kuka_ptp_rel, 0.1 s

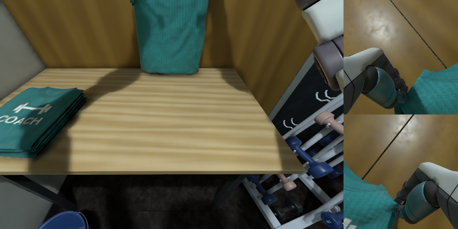R joints 127 27 -46 77 19 -58 37, 1043 -188 578, 82 -5 -57, 57 2 82, 0, tips 22 43 153, 30 63 155, 6 62 154. L joints 142 27 -73 71 31 -46 50, 1053 94 600, 83 -6 -56, -55 10 -83, 0, tips 19 -43 154, 30 -58 153, 6 -59 154. Torso joints 279. Base. Head -3 44. Camera 260 -4 431, 72 -4 -70, -5 -100 0

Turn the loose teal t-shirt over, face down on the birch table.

R: PTP_REL {A1 -0.94, A2 0.76, A3 0.20, A4 2.28, A5 -0.06, A6 -1.42, A7 0.61}
L: PTP_REL {A1 -0.55, A2 1.11, A3 0.18, A4 2.57, A5 -0.28, A6 -1.47, A7 0.55}
